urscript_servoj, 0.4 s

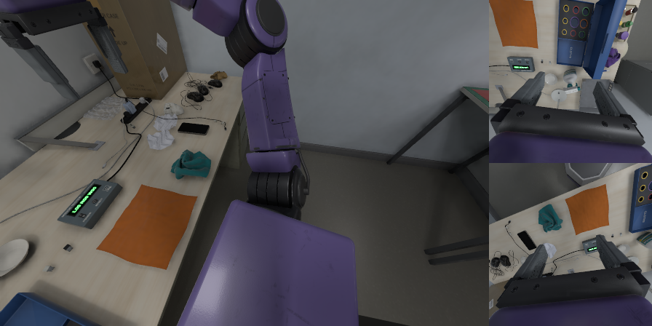R joints 155 42 61 81 67 155 151, 430 -262 458, 0 0 -100, 0 100 0, 94. L joints 152 0 8 36 109 155 119, 522 221 503, 0 0 -100, 0 100 0, 94. Torso joints 635. Base. Head -70 52. Camera 76 -70 594, 21 -58 -79, -94 -34 0
servoj([2.7053, 0.7319, 1.0686, 1.4129, 1.1669, 2.7048, 2.6279]) # right
rq_move(0) # right
servoj([2.6480, 0.0070, 0.1450, 0.6358, 1.9070, 2.7058, 2.0785]) # left
rq_move(0) # left
set_torso([0.635])
set_base([0.000, 0.000, 0.0000])
set_head([-1.2230, 0.9071])

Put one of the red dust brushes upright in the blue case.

servoj([2.7099, 0.7390, 1.0665, 1.4192, 1.1657, 2.7058, 2.6267]) # right
servoj([2.6416, 0.0017, 0.1436, 0.6262, 1.9023, 2.7147, 2.0726]) # left
set_base([0.000, 0.000, 0.0934])
